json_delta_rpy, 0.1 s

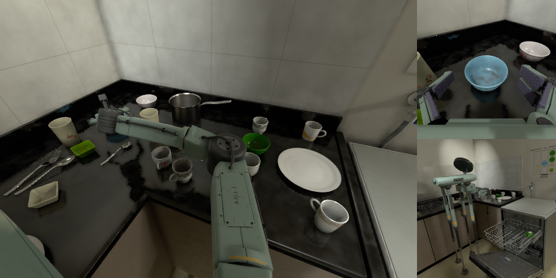R 566 732 947, 43 81 -41, 88 -47 0, 120. Base. Head 32 39. Camera 229 45 1345, 66 41 -63, 52 -85 0

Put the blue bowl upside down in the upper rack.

{"arm": {"position": {"x": 2.7, "y": 7.6, "z": -9.5}}}
